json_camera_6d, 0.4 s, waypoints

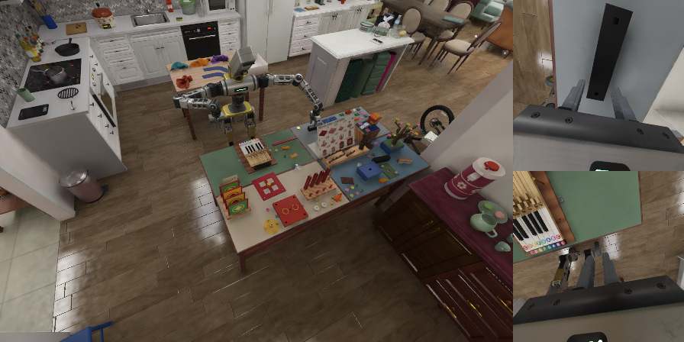R -296 -335 1647, -3 60 80, -93 27 -24, 15. L 532 -441 2026, -3 60 80, 37 75 -55, 49. Base. Camera 1407, 3 -60 -80
{"right": {"position": [-0.296, -0.335, 1.647], "rotation": [0.354, 0.756, -0.551, -0.935, 0.266, -0.235], "gripper": 0.015}, "left": {"position": [0.532, -0.441, 2.026], "rotation": [0.927, -0.284, 0.244, 0.374, 0.746, -0.551], "gripper": 0.049}, "base": [0.000, 0.000, 0.000]}

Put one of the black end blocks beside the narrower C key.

{"right": {"position": [-0.296, -0.335, 1.647], "rotation": [0.354, 0.756, -0.551, -0.935, 0.266, -0.235], "gripper": 0.015}, "left": {"position": [0.531, -0.428, 2.041], "rotation": [0.930, -0.279, 0.240, 0.367, 0.748, -0.553], "gripper": 0.049}, "base": [0.000, 0.000, 0.000]}
